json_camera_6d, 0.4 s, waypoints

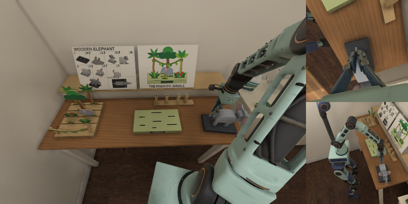R 374 51 705, 0 62 78, 10 -78 62, 6. Base. Camera 746, 0 -63 -78
{"arm": {"position": [0.374, 0.051, 0.705], "rotation": [-0.995, -0.073, 0.063, 0.097, -0.778, 0.621], "gripper": 0.006}, "base": [0.000, 0.000, 0.000]}

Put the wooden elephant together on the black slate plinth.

{"arm": {"position": [0.374, 0.057, 0.712], "rotation": [-0.995, -0.073, 0.064, 0.097, -0.779, 0.620], "gripper": 0.000}, "base": [0.000, 0.000, 0.000]}
